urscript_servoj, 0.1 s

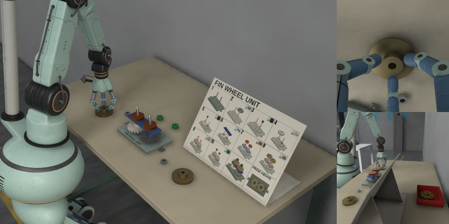R joints -24 10 139 -9 23 31, 263 125 883, -1 0 -100, 100 0 -1, 38, tips 0 -27 146, 23 14 147, -23 13 147. Torso joints 254. Base. Camera -530 -1317 1883, 53 66 -54, 78 -62 1
servoj([-0.4108, 0.1796, 2.4300, -0.1540, 0.4002, 0.5460])
rq_move(187)
set_thumb([0.000, -0.027, 0.146])
set_index([0.023, 0.014, 0.147])
set_middle([-0.023, 0.013, 0.147])
set_torso([0.254])
set_base([0.000, 0.000, 0.0000])

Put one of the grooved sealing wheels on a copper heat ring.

servoj([-0.4079, 0.1986, 2.4356, -0.1626, 0.3747, 0.5525])
rq_move(203)
set_thumb([0.000, -0.023, 0.146])
set_index([0.018, 0.011, 0.147])
set_middle([-0.018, 0.010, 0.147])
set_base([0.000, 0.000, 0.0002])
